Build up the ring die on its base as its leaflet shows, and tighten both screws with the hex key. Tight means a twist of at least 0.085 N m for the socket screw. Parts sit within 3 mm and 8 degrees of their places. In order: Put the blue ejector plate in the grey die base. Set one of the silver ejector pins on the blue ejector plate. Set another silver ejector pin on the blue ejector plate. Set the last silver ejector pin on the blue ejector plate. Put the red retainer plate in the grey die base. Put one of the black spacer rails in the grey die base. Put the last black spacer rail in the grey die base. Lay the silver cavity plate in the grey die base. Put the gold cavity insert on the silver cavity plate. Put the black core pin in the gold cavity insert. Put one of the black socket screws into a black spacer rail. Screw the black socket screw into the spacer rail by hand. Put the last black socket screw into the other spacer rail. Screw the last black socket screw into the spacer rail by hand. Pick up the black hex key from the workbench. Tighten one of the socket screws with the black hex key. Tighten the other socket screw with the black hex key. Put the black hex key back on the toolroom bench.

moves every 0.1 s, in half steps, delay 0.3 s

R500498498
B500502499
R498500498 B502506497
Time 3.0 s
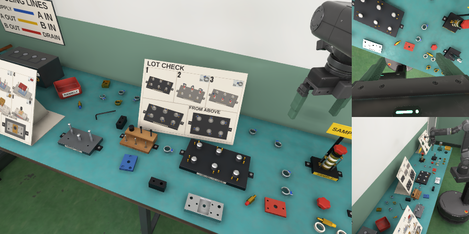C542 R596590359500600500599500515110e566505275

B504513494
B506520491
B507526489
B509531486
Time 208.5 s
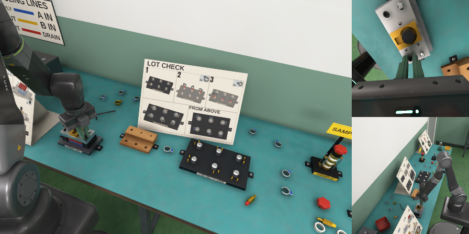C542 R424659394500600500573500569009e410515362

R502500499500606500500
R502500499500606500500
R502500499500606500500
R502500499500606500500
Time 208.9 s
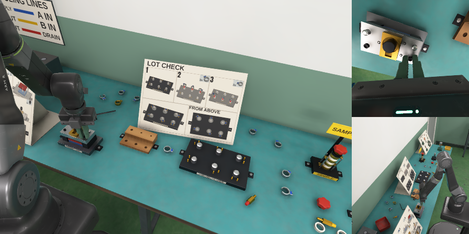C542 R424659394500600499600500495009e410515362

R502500499500606500500
R502500499499606498500
R502500499499606498500
R504500498500606500500
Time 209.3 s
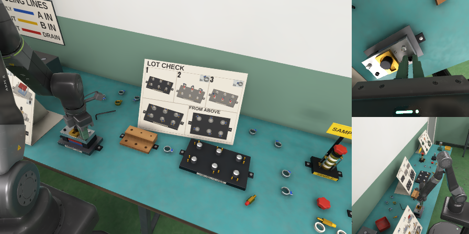C542 R424660394499600499566500425009e410515362

R504500498500606500500
R504500498499606498500
R503500496499606498500
R503500496499606498500
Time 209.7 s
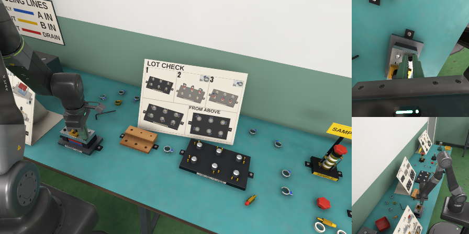C542 R424660394499600499501500400009e410515362

R503500496499606498500
R503500496499600498510
R503500496500566500508
R501500497500520500500
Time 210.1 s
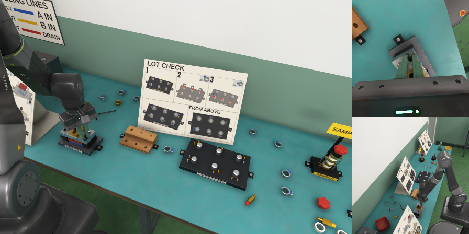C542 R424660394499600500422499437009e410515362

R501500497500464500500
R502500499502418499500
R502498499502398499500
R501498497500394500500
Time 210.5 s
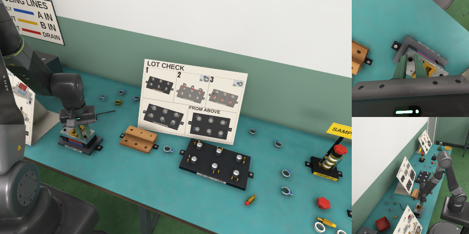C542 R424660394499600500405499467017e410515362

R499500498500394500500
R500500500500396500500
R500500500500396500500
R502498499500394500500
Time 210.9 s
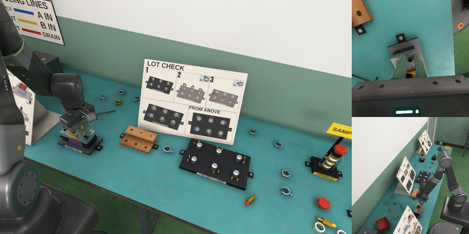C542 R424660394499600500454499411017e410515362

R501498497500394500500
R499500498501396502500
R499500498501396502500
R502498499500396500500
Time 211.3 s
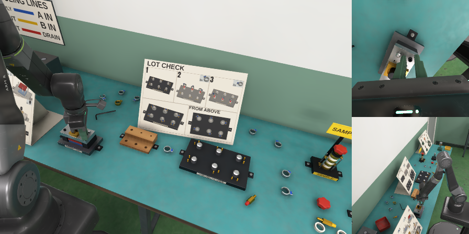C542 R424660394500600499531499405017e410515362

R502498499500396500500
R500500500500394500500
R499500498500394500500
R499500498500396500500
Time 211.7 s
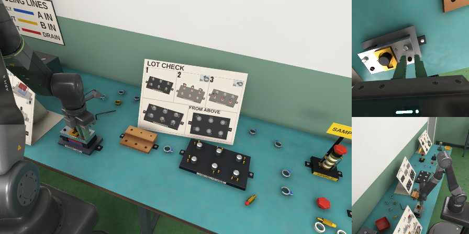C542 R424660394500600499590500455017e410515362

R501500497501396502500
R501498497501394502500
R502498499502394499500
R500500500502396499500
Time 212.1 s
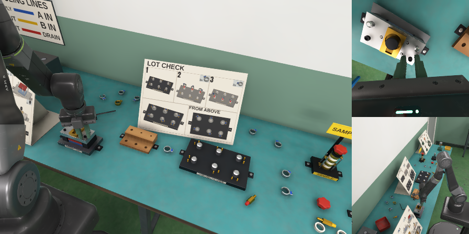C542 R424660394500600499594500533017e410515363

R500500500500396500500
R499498498500396500500
R501498497500396500500
R501500497500394500500
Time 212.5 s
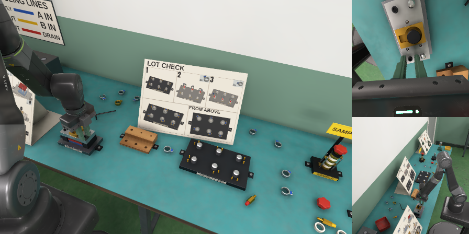C542 R424660394500600500543500591017e410515363

R500500500501394502500
R500500500501396502500
R502498499500396500500
R501498497502402499483
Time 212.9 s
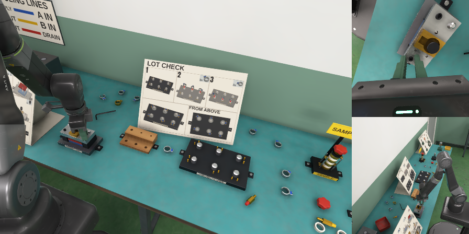C542 R424660394500600499474501597017e410515363

R499500498503436501500
R499500498500472500500
hold
R502498499500498500500
